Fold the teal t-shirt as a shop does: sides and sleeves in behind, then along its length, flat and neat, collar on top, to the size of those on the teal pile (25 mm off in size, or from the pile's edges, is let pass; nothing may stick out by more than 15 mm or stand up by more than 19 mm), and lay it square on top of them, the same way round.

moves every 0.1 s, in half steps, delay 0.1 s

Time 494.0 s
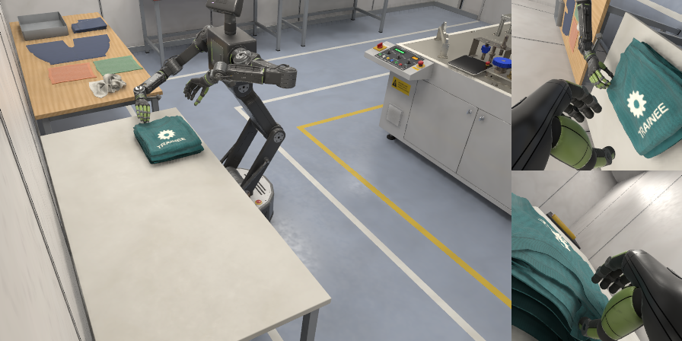C536 R357800775509571430534432435050t515514624i521580625m504579625r488580622l473582609e380766885 L429743727450582474546500411050t515485624i521421625m504421625r488420621l472418609e536704713

R507498491
R504498494
R502498498t501500500
hold
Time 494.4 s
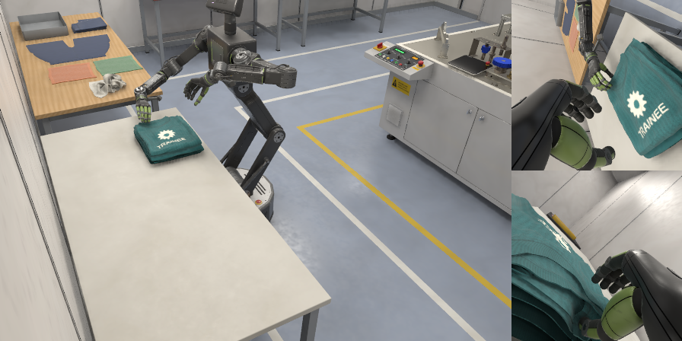C536 R359800773509571430534432435050t515514624i521580625m504579625r488580622l473582609e380767884 L429743727450582474546500411050t515485624i521421625m504421625r488420621l472418609e536704713

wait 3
R502496502
R502492502500502502500
R500486502t500500501
R500484504
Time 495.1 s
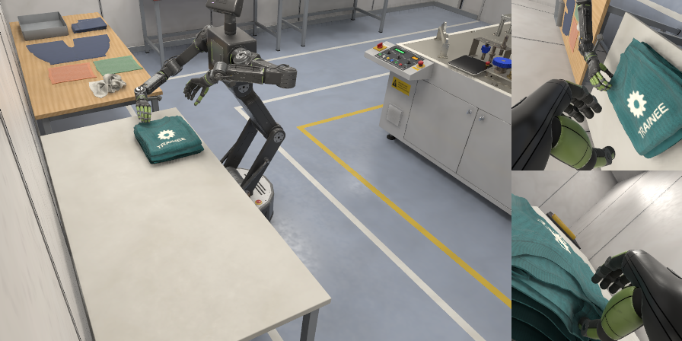C536 R359800773509571430534432435050t515514624i521580625m504579625r488580622l473582609e380766884 L429743727450583474546500411050t515485624i521421625m504421625r488420621l472418609e536704713

R499484508
R499484510t500501500
R497484510
R497486512t500500499
